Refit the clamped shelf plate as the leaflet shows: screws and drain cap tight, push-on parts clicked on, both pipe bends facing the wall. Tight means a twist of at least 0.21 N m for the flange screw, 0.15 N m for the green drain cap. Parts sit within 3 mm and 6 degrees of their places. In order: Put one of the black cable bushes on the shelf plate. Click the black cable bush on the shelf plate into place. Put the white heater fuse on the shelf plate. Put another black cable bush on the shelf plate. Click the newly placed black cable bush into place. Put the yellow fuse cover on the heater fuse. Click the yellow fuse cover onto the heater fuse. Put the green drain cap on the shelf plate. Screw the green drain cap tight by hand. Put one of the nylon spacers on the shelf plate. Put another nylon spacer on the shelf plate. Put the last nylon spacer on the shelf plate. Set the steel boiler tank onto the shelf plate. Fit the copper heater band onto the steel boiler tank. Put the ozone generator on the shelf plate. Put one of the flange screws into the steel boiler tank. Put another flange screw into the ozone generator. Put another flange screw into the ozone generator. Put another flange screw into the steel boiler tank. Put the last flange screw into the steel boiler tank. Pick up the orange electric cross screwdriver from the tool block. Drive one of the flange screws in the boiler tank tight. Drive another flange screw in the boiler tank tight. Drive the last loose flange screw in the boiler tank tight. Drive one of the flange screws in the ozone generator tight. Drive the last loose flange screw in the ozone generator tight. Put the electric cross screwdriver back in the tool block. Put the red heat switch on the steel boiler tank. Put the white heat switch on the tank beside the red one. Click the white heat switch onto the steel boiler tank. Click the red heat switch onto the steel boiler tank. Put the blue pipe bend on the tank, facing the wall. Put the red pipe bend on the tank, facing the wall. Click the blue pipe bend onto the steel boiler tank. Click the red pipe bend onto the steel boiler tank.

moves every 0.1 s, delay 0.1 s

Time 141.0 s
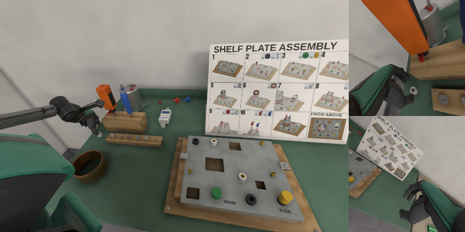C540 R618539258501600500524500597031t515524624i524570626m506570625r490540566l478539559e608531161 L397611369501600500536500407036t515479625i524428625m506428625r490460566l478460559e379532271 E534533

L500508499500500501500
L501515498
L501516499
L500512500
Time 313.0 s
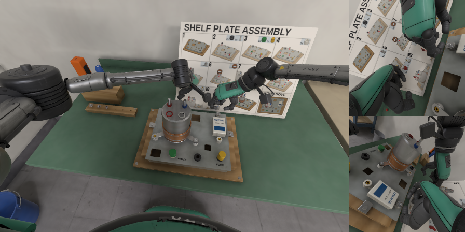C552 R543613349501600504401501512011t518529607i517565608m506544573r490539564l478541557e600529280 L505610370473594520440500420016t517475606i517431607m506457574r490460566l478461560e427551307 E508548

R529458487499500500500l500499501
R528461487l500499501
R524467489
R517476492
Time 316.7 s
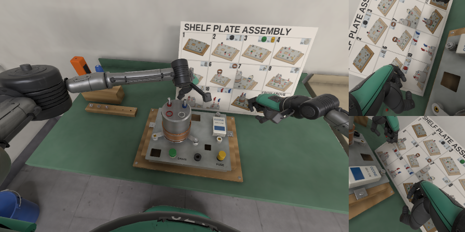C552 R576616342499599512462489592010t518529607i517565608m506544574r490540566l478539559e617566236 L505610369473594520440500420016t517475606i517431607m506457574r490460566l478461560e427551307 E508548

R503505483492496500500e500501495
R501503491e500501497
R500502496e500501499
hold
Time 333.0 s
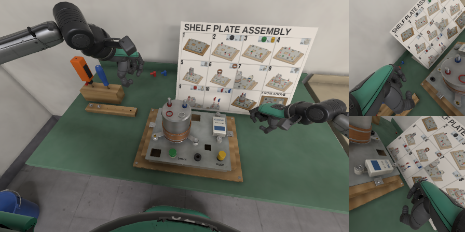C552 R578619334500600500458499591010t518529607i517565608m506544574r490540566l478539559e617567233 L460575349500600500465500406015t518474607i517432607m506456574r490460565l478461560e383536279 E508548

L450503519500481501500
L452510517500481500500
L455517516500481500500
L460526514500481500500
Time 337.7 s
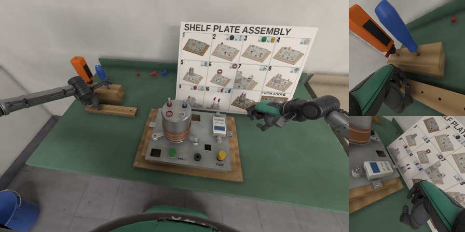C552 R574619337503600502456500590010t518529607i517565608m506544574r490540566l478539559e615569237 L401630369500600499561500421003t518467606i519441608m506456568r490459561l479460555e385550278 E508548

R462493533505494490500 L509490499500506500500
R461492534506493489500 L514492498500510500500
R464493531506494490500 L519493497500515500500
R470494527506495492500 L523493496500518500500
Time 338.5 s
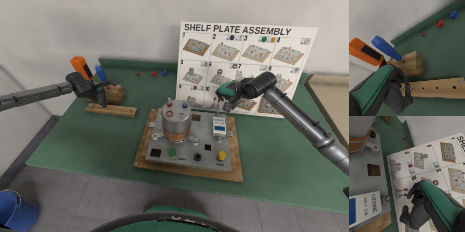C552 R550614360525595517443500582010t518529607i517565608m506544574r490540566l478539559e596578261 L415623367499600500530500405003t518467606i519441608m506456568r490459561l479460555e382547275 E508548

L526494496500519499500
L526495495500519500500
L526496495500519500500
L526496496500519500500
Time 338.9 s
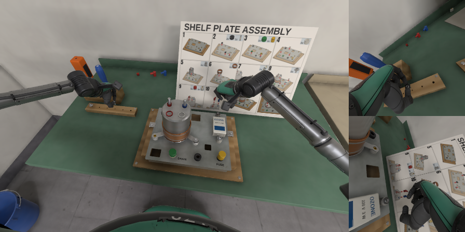C552 R550614360525595517443500582010t518529607i517565608m506544574r490540566l478539559e596578262 L426620366499600500503500400003t518467606i519441608m506456568r490459561l479460555e382545275 E508548

L526497496500519499500
L526497495500518499500
L526497495500518500500
L527497495500519500500
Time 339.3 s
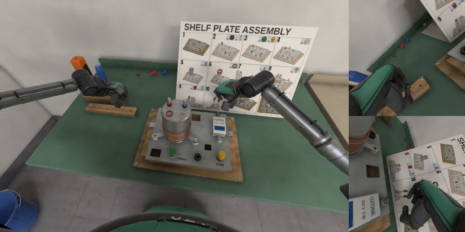C552 R550614360525595518443500582010t518529607i517565608m506544574r490540566l478539559e596578262 L437619364499600500475500403003t518467606i519441608m506456568r490459561l479460555e383545277 E508548

L527498495500519500500
L526499496500519500500
R500500500 L526498496500519500500
L526498495500519500500
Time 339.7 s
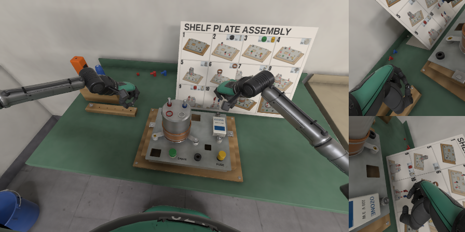C552 R550614360525595517443500582010t518529607i517565608m506544574r490540566l478539559e596578262 L449619362499600500450500414003t518467606i519441608m506456568r490459561l479460555e385546280 E508548

L527498495500519499500
L527498495500518499500e510500512
L526498496500518500500
L526498496500519500500
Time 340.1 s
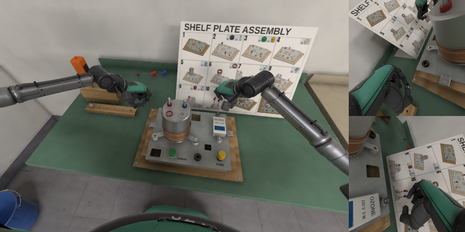C552 R550614360525595517443500582010t518529607i517565608m506544574r490540566l478539559e596578262 L460618361500600500428500431003t518467606i519441608m506456568r490459561l479460555e389547285 E508548

L527498495500519500500
L527498495500519500500
L526498495500519500500
L526498495500519500500
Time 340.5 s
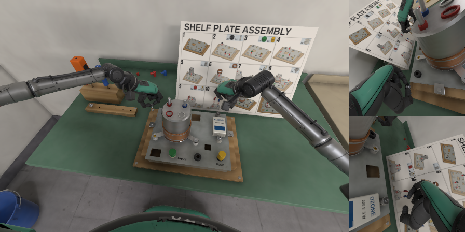C552 R550614360525595517443500582010t518529607i517565608m506544574r490540566l478539559e596578262 L472617359500600501412500453003t518467606i519441608m506456568r490459561l479460555e395548290 E508548

L526498495500519500500
L527498496500519500500
L527498495500518500500
L527497495500518500500
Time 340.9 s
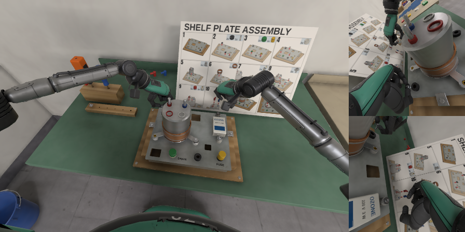C552 R550614360525595517443500582010t518529607i517565608m506544574r490540566l478539559e596578262 L483616357500600500402500480003t518467606i519441608m506456568r490459561l479460555e403551296 E508548

L526497495500519500500e526501514
L526498496500519500500
L523499496500516500500
L519501497500514500500
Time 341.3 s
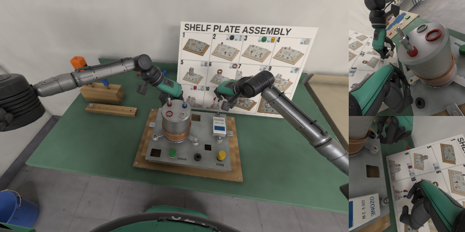C552 R550614360525595518443500582010t518529607i517565608m506544574r490540566l478539559e596578262 L494616356500600500400500507003t518467606i519441608m506456568r490459561l479460555e414553302 E508548

L512505498500509500500
L506509498500504500500
L502507499
hold
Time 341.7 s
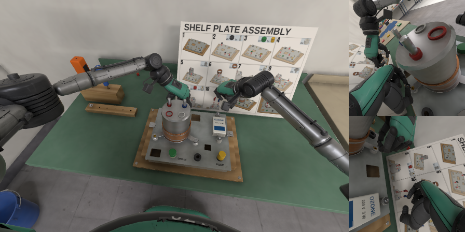C552 R550614360525595517443500582010t518529607i517565608m506544574r490540566l478539559e596578262 L500618355500600500402500521003t518467606i519441608m506456568r490459561l479460555e421555304 E508548

hold
hold
L499501500
L499502499
hold
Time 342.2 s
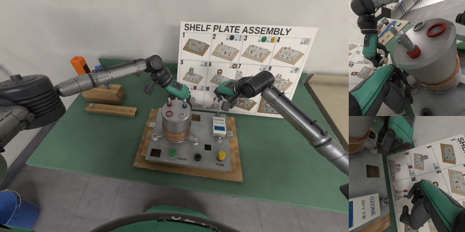C552 R550614360525595517443500582010t518529607i517565608m506544574r490540566l478539559e596578262 L500619355500600500402500521003t518467606i519441608m506456568r490459561l479460555e422555304 E508548

hold
hold
L500501500
L500502499
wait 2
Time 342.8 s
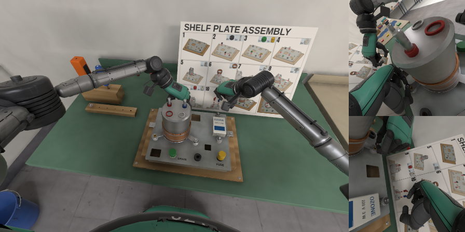C552 R550614360525595517443500582010t518529607i517565608m506544574r490540566l478539559e596578262 L500620354500600500402500521003t518467606i519441608m506456568r490459561l479460555e422555304 E508548

hold
L499500500498501493500
L498500501496501485500
L497501501495500482500
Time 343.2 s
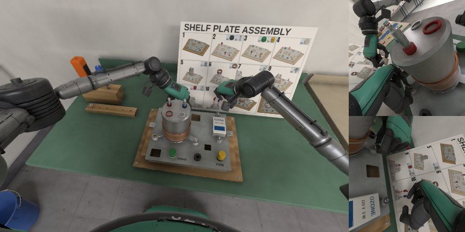C552 R550614360525595518443500582010t518529607i517565608m506544574r490540566l478539559e595578262 L500620354507600499403507522003t518467606i519441608m506456568r490459561l479460555e421556304 E508548

L497501501496500484500
L498502500498500490500
L499502500
L500502500
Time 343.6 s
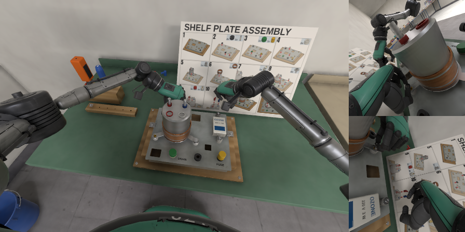C552 R550614360525595517443500582010t518529607i517565608m506544574r490540566l478539559e596578262 L500620355526596495406526521003t518467606i519441608m506456568r490459561l479460555e419563300 E508548

hold
L500503500
L499503500
L499503500500500500500
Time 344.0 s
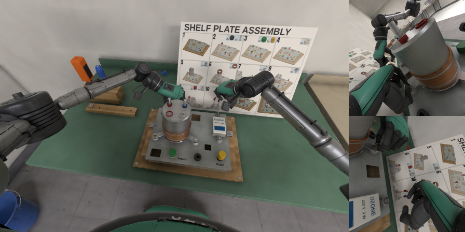C552 R550614360525595518443500582010t518529607i517565608m506544574r490540566l478539559e596578262 L500620355526596495406527521003t518467606i519441607m506456568r490459561l479460555e419563300 E508548

L499502500t500497498i500504500m500500499r500499499l500500499
L499500500
L498499500500500501500
L499500500501500506500e500491504
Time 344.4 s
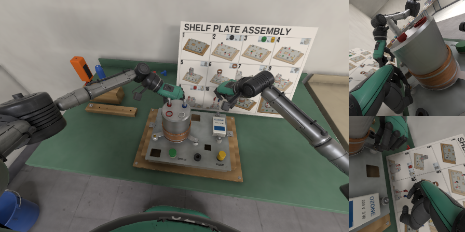C552 R550614360525595517443500582010t518529607i517565608m506544574r490540566l478539559e596578262 L500621355526596495406527521003t517467606i518441609m506456567r490458560l478460554e419563300 E508548

L501500500503500511500
L501500500504500514500
L502500500503500514500
L502500500503500512500
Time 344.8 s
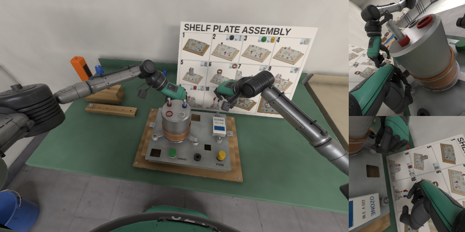C552 R550614360525595518443500582010t518529607i517565608m506544574r490540566l478539559e596578262 L500621355511599498403511522003t517467606i518441609m506456567r490458560l478460554e420559302 E508548

L501500500502500508500
L500500500501499504500
hold
hold
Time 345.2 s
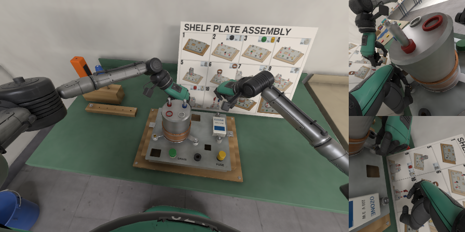C552 R550614360525595517443500582010t518529607i517565608m506544574r490540566l478539559e596578262 L500621354501600500402501521003t517467606i518441609m506456567r490458560l478460554e422556304 E508548

R505490495500501501500 L500502500500500501500
R511480490499503502500 L500504500
R517470484498505503500 L500505499
R521463481498505503500 L500504499t501499499i501503498
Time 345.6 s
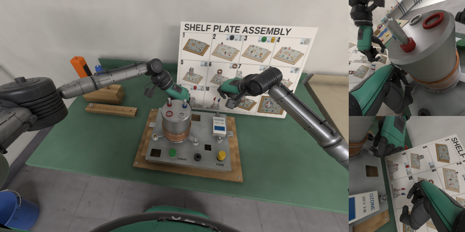C552 R553609357523596516445499584010t518529607i517565608m506544574r490540566l478539559e598577260 L500622354500600500402500521003t518467606i518441609m506456567r490458560l478460554e422556304 E508548

R523458479498505504500 Lt500499499i500501500
R524456478497506504500 Lt500500499i500499501
R524455477497507505500 Lt500501500i500498501
R525455477497506505500 Lt500502500i500497501
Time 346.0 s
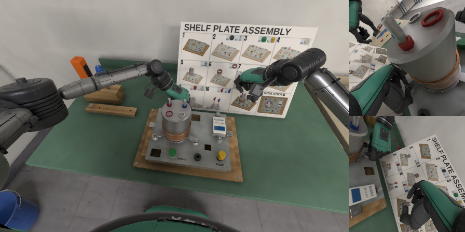C552 R562591348519597512452499588010t518529607i517565608m506544574r490540566l478539559e607571255 L500623355500600500402500521004t517467607i518441608m506456567r490458560l478460554e423557304 E508548

R525456477497506504500 Lt500503500i499497500
R525455477497506504500 L500498500t500506501i499494499m500500501r500500501l500500501
R525455477498506505500 L500485500t500503500i499496499m500500504r500501503l500501502
R525455477498507505500 L498472500m500500505r500502503l501501503
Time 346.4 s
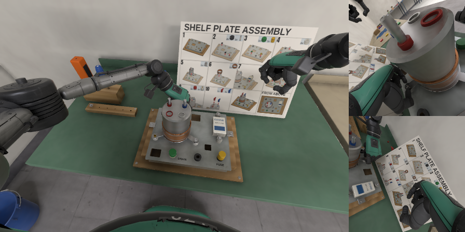C552 R573573338514599507460499592010t518529607i517565608m506544574r490540566l478539559e614563249 L500622354500600500402500521011t517472607i517435608m506456568r490458560l478460555e423557304 E508548

R525455477498506505500 L491474502500495499500t500502500i500497500m500500505r500502503
R525455477498506505500 L484484503500488499500r500500502l500500502e477489495
R524455477498506505500 L477494504500484500500m500500502r500500502l500500502
R524456477498506505500 L475499504500482500500r500500502
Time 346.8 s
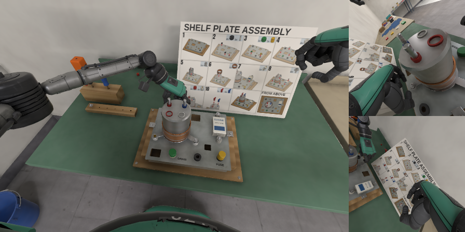C552 R583555329508600504469498595010t518529607i517565608m506544574r490540566l478539559e620555244 L496613355501600500401501510015t517474607i517432608m506457573r490460564l479461558e416553303 E508548

R522460479498506504500 L474502504500481500500r500500502l500500501
R519465482498505504500 L474503504500481500500
R514475487499503503500 L474502505500482500500
R510484492499502502500 L474502505500482500500i500500499
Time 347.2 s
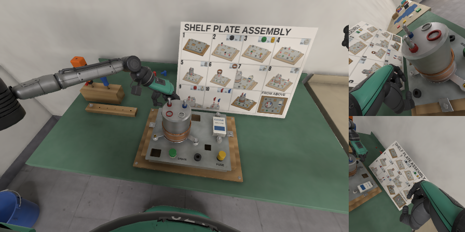C552 R591539321502600502477499597010t518529607i517565608m506544574r490540566l478539559e623548241 L485614357500600500401500483015t517475607i517432608m506457574r490460566l478461559e405551298 E508548

R505492496 L474502504500481500500
L473503504500481500500e480491487
L473503504500482500500
R500500500 L474502505500482500500
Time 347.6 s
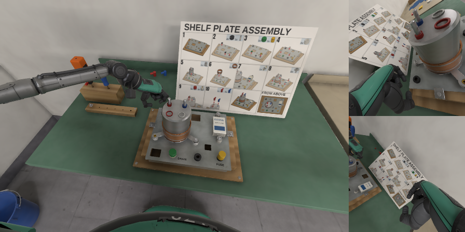C552 R593536319501600501478499598010t518529607i517565608m506544574r490540566l478539559e623546240 L473615358501600500410501457015t517475607i517432607m506457574r490460566l478461559e396548292 E508548

L474502504500481500500
L474502504500481500500
L474502504500481500500
L474502504500481500500
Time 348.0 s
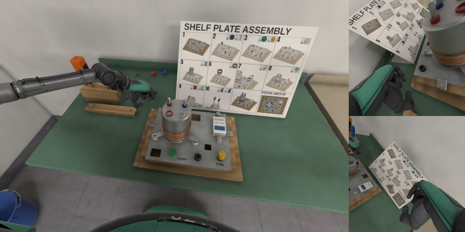C552 R593536319501600501478500598010t518529607i517565608m506544574r490540566l478539559e623546240 L462616360501600501425501434015t517475607i517432607m506457574r490460566l478461559e390546286 E508548

L474502504500481501500
L474502505500481501500
L474502505500481500500
L475502504500482500500
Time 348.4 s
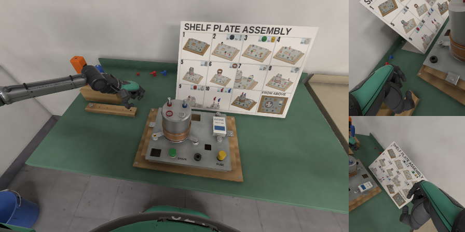C552 R593536319501600501478500598010t518529607i517565608m506544574r490540566l478539559e623546240 L451617362500600501447500415015t517475607i517432607m506457574r490460566l478461559e386545281 E508548

L474502504500482500500
L474502504500481500500
L474502504500481500500
L474502504500481500500e497496496
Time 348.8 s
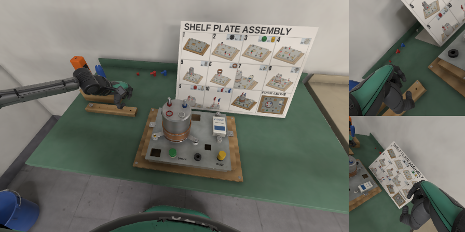C552 R593536319501600501478500598010t518529607i517565608m506544574r490540566l478539559e623546240 L440618363500600501471500404015t517475607i517432607m506457574r490460566l478461559e383544277 E508548

L474502505500481501500
L474502505500481501500
L474503504500481500500
L474502504500481500500
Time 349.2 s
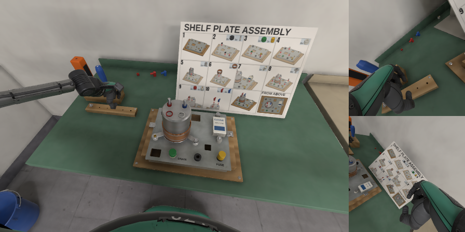C552 R593536319501600501478499598010t518529607i517565608m506544574r490540566l478539559e623546240 L429619365499600500499500400015t517475607i517432607m506457574r490460566l478461559e382544276 E508548

L474502504500482500500
L474502504500482500500
L474502504500481501500
L475502504500481501500
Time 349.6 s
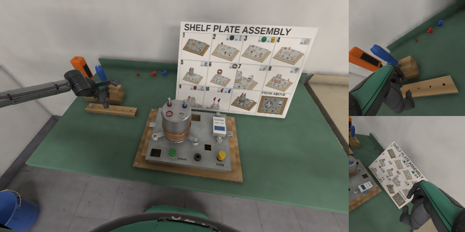C552 R593536319501600501478500598010t518529607i517565608m506544574r490540566l478539559e623546240 L417620367500600500526500403015t517475607i517432607m506457574r490460566l478461559e381544274 E508548

L475502505500481500500
L474502505500481500500
L474502504500482500500
L475502504500482500500
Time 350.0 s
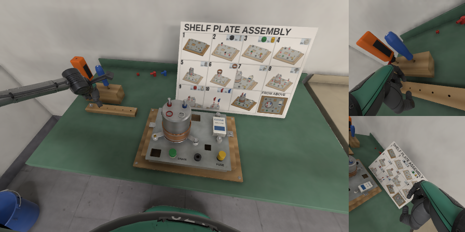C552 R593536319501600501478500598010t518529607i517565608m506544574r490540566l478539559e623546240 L406621368500600500552500415015t517475607i517432607m506457574r490460566l478461559e382545275 E508548

L475502504500481500500
L475502504500482501500
L478503504500484501500e505500508
L483504503500486500500
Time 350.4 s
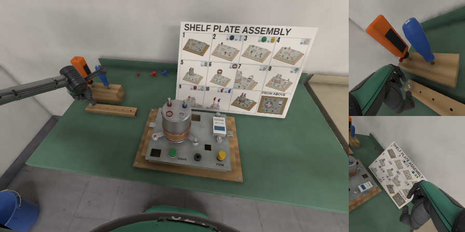C552 R593536319501600501478500598010t518529607i517565608m506544574r490540566l478539559e623546240 L396622370500600500572500431015t517475607i517432607m506457574r490460566l478461559e383546277 E508548

L489508502500491500500
L495512501
L498509500
L499503500
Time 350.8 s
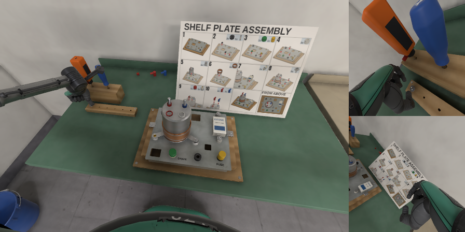C552 R593536319501600501478500598010t518529607i517565608m506544574r490540566l478539559e623546240 L392626370500600500580500439015t517475607i517432607m506457574r490460566l478461559e385547280 E508548

hold
L500499500
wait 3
L500507499500499500500
L500514499
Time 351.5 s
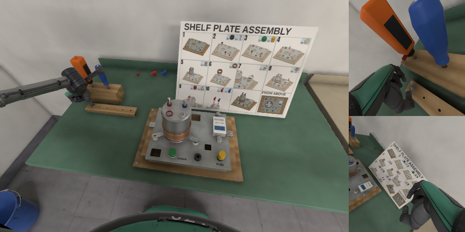C552 R593536319501600501478500598010t518529607i517565608m506544574r490540566l478539559e623546240 L392626371500600500579500439015t517475607i517432607m506457574r490460566l478461559e385547280 E508548

L500516499
L500512500
L500507500
hold
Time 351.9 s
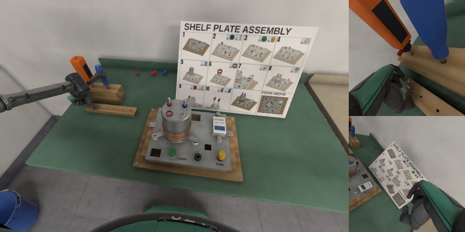C552 R593536319501600501478500598010t518529607i517565608m506544574r490540566l478539559e623546240 L391631370500600500580500440015t517475607i517432607m506457574r490460566l478461559e387550281 E508548

hold
Lt500497499i500502500
L500500500t500495500i500505501
hold
Lt500497500i501505500
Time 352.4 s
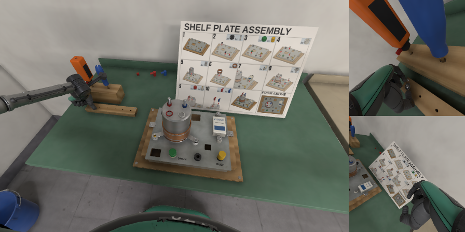C552 R593536319501600501478500598010t518529607i517565608m506544574r490540566l478539559e623546240 L391632370500600500580500440012t517472606i517434608m506457574r490460566l478461559e387550281 E508548

Li501506500
Lt500498500i501506500
Lt500498500i500505500
Lt500500499i500501499
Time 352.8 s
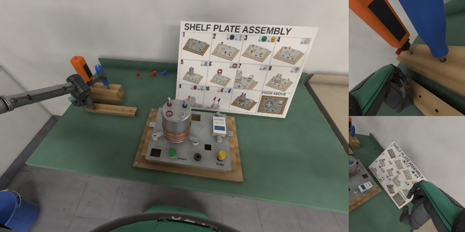C552 R593536319501600501478500598010t518529607i517565608m506544574r490540566l478539559e623546240 L392632370500600500580500440005t517469607i518440608m506457574r490460566l478461559e387550281 E508548

Lt500499498i500503498m500500499r500500499
Lt501497498i501504498m500500497r500500497l501499498
hold
Lm500500497r500500497l501500497
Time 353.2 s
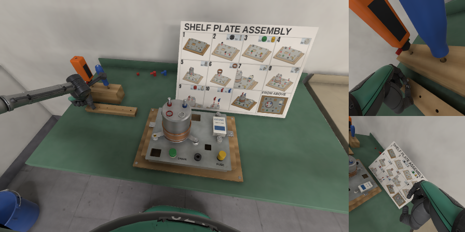C552 R593536319501600501478500598010t518529607i517565608m506544574r490540566l478539559e623546240 L391632370500600500580500440004t517469606i518441608m506457573r490460565l478461559e387550281 E508548

Lm500500497r500500497l500500498
Li501505498m500500497l500500498
hold
L500499500r500499499l500499499
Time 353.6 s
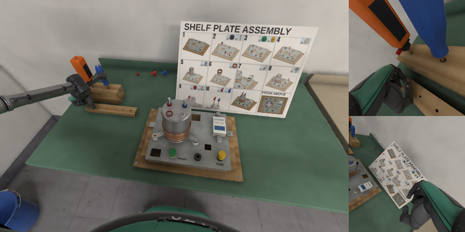C552 R593536319501600501478500598010t518529607i517565608m506544574r490540566l478539559e623546240 L391632370500600500580500440003t518468606i519441608m507457569r490460561l479460555e387550281 E508548

L500494500
L501488500
L503485498
L507486496500502500500
